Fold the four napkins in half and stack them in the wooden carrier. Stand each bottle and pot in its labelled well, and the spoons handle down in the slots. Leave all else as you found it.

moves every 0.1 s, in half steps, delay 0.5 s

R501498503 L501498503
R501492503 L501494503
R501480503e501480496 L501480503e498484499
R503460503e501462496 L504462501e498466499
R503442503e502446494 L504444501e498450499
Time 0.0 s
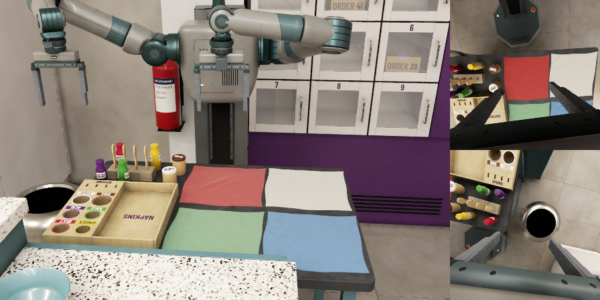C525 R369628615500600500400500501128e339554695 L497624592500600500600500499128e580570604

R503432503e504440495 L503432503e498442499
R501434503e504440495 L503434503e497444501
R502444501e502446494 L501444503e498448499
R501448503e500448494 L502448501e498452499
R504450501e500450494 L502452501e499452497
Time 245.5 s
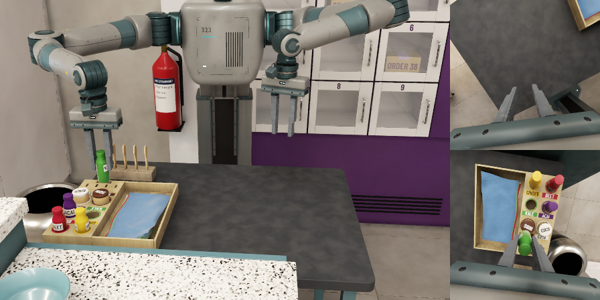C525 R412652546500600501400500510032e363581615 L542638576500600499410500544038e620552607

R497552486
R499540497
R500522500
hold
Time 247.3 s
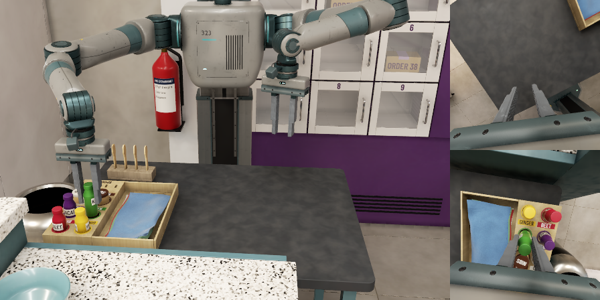C525 R409665524500600500400500510032e378587604 L542638576500600499410500544038e620553608

R501512503
R499512502
R499512502
R501512503
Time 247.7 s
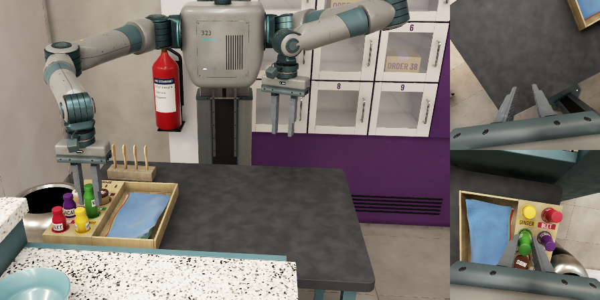C525 R409666524500600500400500510032e378588604 L542638576500600499410500544038e620553608

R501512503
R501512503
R501512503
R501510503
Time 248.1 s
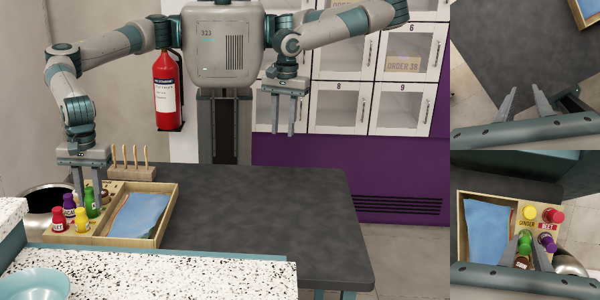C525 R409668524500600500400500510032e378589604 L542638576500600499410500544038e620553608

R501506503
R499504502
R499504502
R499504502
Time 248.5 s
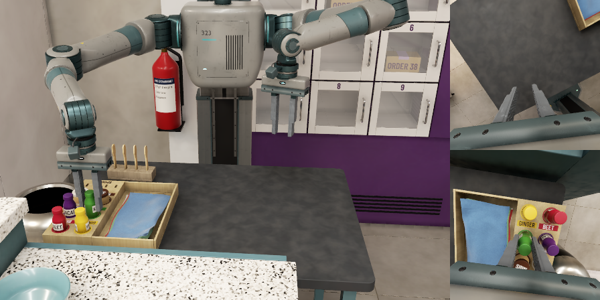C525 R409671524500600500400500510032e378590603 L542638576500600499410500544038e620553608

R501502503
R501502503
R501502503
R501504503
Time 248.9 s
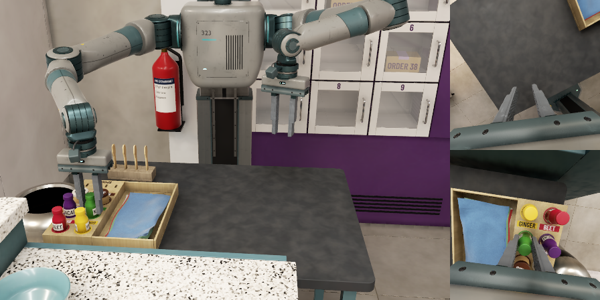C525 R409672524500600500400500510032e378591603 L542638576500600499410500544038e620553608

R501498503
hold
hold
hold
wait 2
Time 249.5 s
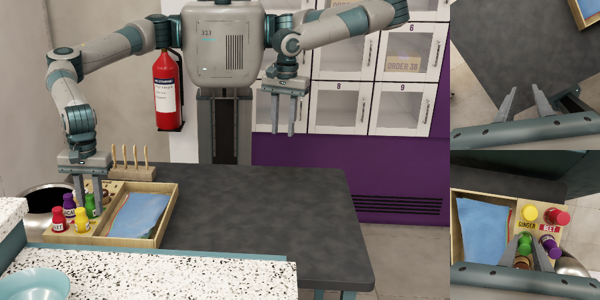C525 R409673524500600500400500510032e379592603 L542638576500600499410500544038e620553608

R501498503500500500512
R501496503501500498500
R501488503
R501476503
R499458502
R500442504
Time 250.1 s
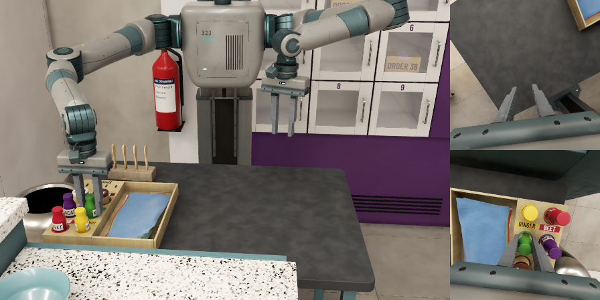C525 R409673524500600500400500510032e379592603 L542638576500600499410500544038e620553608

R499422508
R501412515500500500497
R500418539
R501436565500500500496e455464534 Le499504497
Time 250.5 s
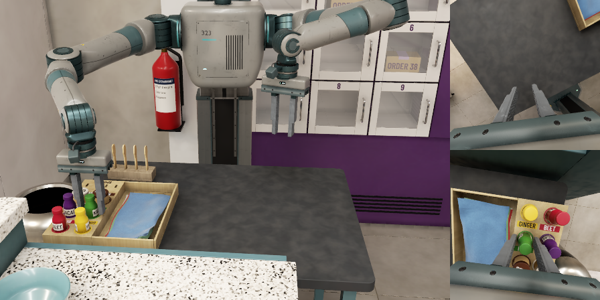C525 R409672524500600500400500510044e379591603 L542638576500600499410500544038e620553608

R499460590500502500497
R499478603500502500496
R499488607502502501497
R499494607502502501496
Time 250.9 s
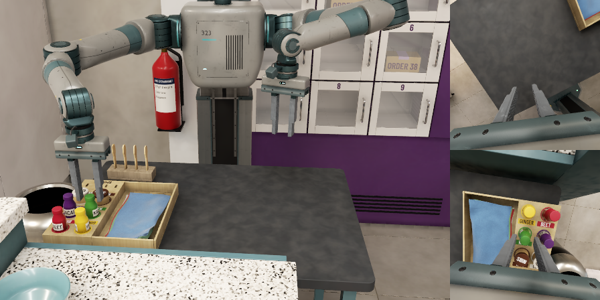C525 R409661525500600500400500510044e377586604 L542638576500600500410500544038e620553608

R499496607
R501496608503502499497
R500494610e452498557
R500494610503502499497e454496557
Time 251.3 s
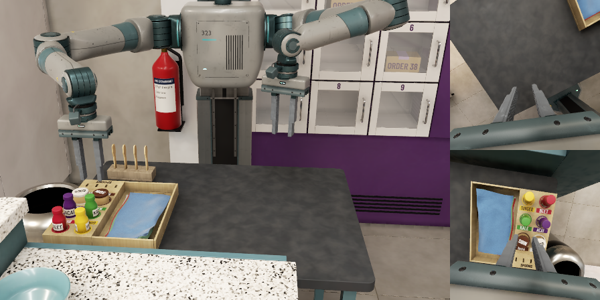C525 R409653537500600499401500511036e367581612 L542638576500600500410500544038e620553608

R501494608e455492560
R501496608503502499497
R501496608
R499494607503502499497
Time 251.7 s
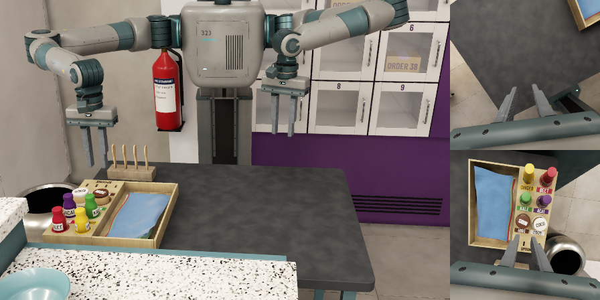C525 R408652554499600499401500512029e356581623 L542638576500600500410500544038e620553608

R499494607
R500498605
R502518595
R502540578500502500500
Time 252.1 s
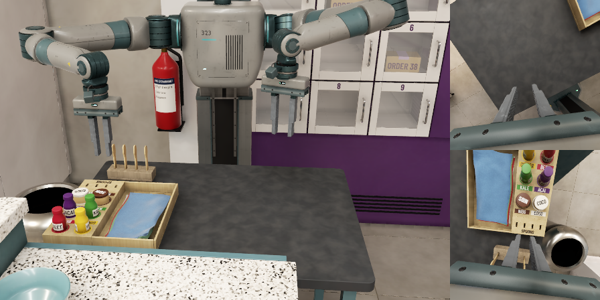C525 R408651572500600499401500513023e348580633 L542638576500600500410500544038e620554608

R501556552
R501562526502500501497
R501552509502500501497
R501540503e503510493
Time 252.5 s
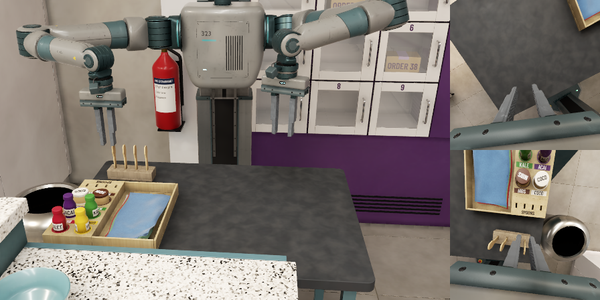C525 R408650590500600500401500513020e342581644 L542638576500600499410500544038e620554608

hold
hold
R501500503
R501500503500500500496
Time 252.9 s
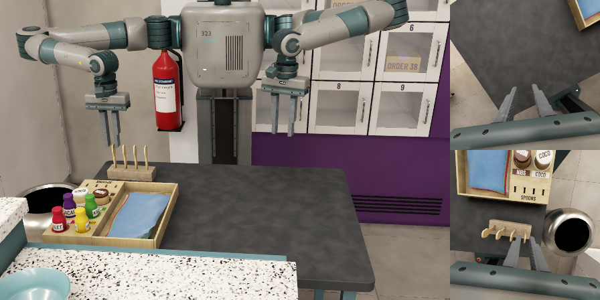C525 R408658600500600500401500514017e339584649 L542638576500600499410500544038e620554608

hold
R502498501500500500497
hold
R501496503498500499497
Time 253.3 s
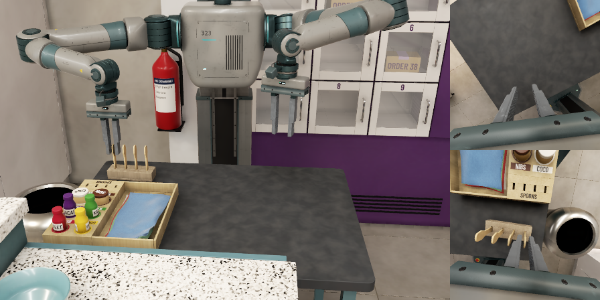C525 R408664600500600500401500514017e340586649 L542638576500600499410500544038e620553608

R501498503
R501498503500500500497
hold
hold
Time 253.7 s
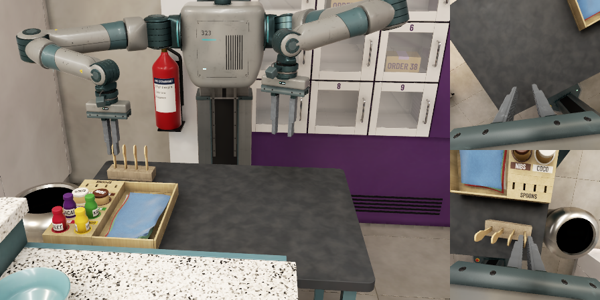C525 R408664600500600500401500514010e340586649 L542638576500600499410500544038e620553608

hold
R501492503
R501482503498500499506
R501468503
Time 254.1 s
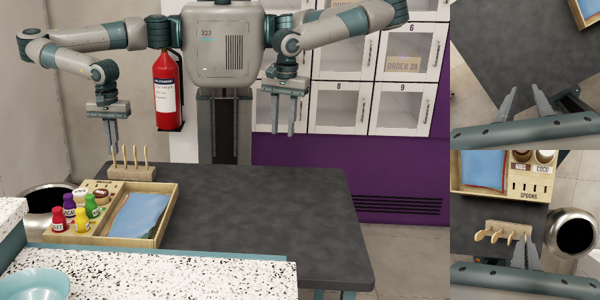C525 R408664600500600500401500514003e340586649 L542638576500600499410500544038e620553608

R502454501
R500440500
R500430496
R493434480
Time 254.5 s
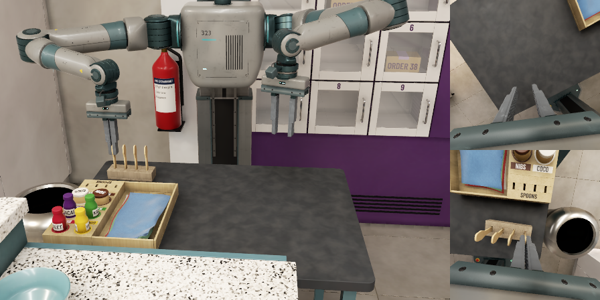C525 R408664600500600500401500514003e340586649 L542638576500600499410500544038e620553608

R485446460502498501500
R478466442
R472484433e513490473
R470494428499498502500e513490473
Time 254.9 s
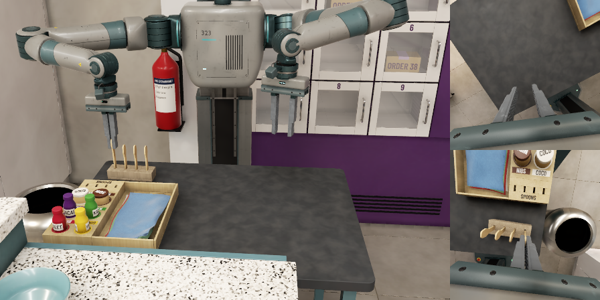C525 R408657600501600499401501514003e339584650 L542638576500600499410500544038e620553608

R470498428497496501500
R469498426
R469496426497496501500
R469498426
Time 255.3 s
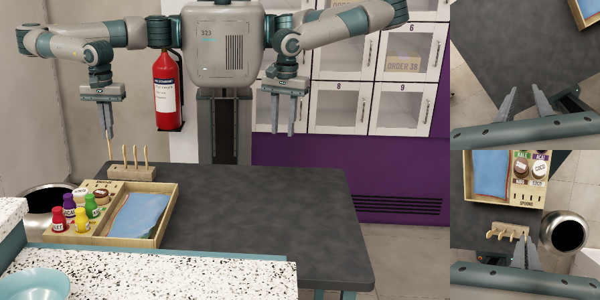C525 R406648594501600500401500513003e340581648 L542638576500600499410500544038e620553608

R470502428
R476512441499498502500
R482522457
R492526477
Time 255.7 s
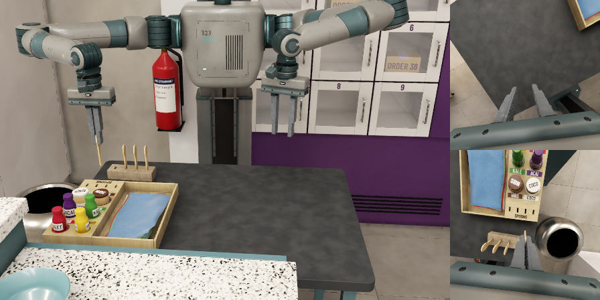C525 R401648582500600501401500512003e342579644 L542638576500600499410500544038e620553608

R495522490
R499514497498500499500
hold
hold
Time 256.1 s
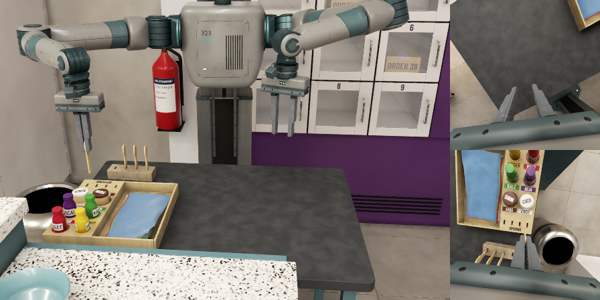C525 R395648570500600500401500510003e345580638 L542638576500600499410500544038e620553608

hold
hold
R501498503
R500502504
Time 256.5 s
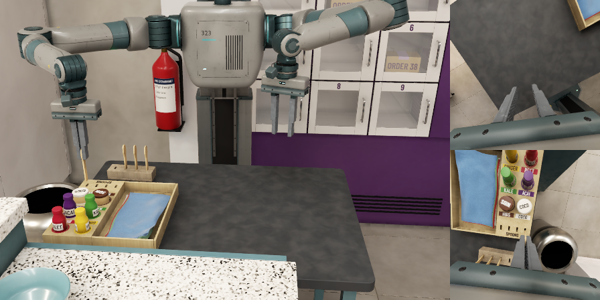C525 R394652566500600500400500510003e346582637 L542638576500600499410500544038e620553608

R500506504
R500508504
R501506503
R501504503
R501504503
hold
